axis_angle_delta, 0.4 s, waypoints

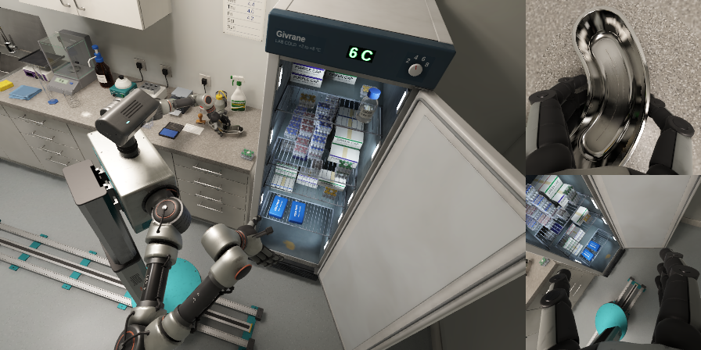R 278 -501 421, 74 1 -68, -23 -94 -26, 126, tips 0 -75 145, 23 74 147, 0 74 147, -23 74 147. L 714 456 32, 36 -34 -87, -80 -59 -11, 76, tips 0 53 145, 23 -46 147, 0 -40 146, -23 -41 146. Base. Camera -76 -822 1242, 46 49 -74, 79 -60 9

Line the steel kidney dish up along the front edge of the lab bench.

right position: 0.0 0.0 0.0
left position: 0.0 0.0 0.1; rotation: -0.05 0.09 0.99 0.5; gripper: 6.6; thumb: 0.0 -0.9 0.0; index: 0.0 0.3 0.0; middle: 0.0 0.6 0.0; ring: 0.0 0.3 0.0
base: 0.0 0.0 0.0
